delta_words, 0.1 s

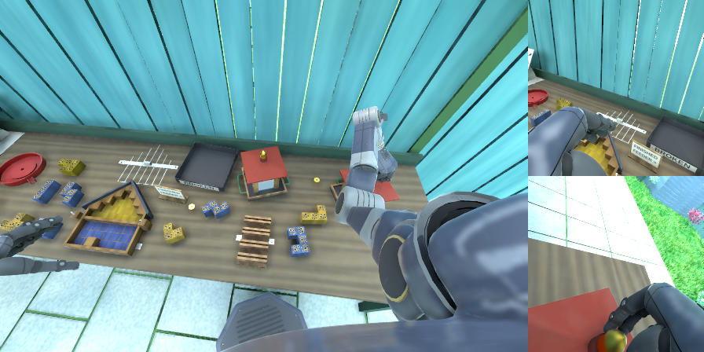R 413 630 454, 1 100 1, 75 0 -66, 16, tips 14 30 124, 24 61 125, 6 60 125, -10 43 56, -22 42 51. L -428 445 143, 45 73 51, 63 14 -76, 96, tips 15 12 123, 21 -106 124, 4 -106 125, -13 -107 122, -28 -104 102. Base. Head -18 54. Camera 1652, 0 81 58, 100 0 0

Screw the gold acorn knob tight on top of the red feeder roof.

R up 1 away 1 tipnear 1 cw 17 close 15t504514496i499492497m500495498r500500500l500500500 L right 1 B500500500 E501500
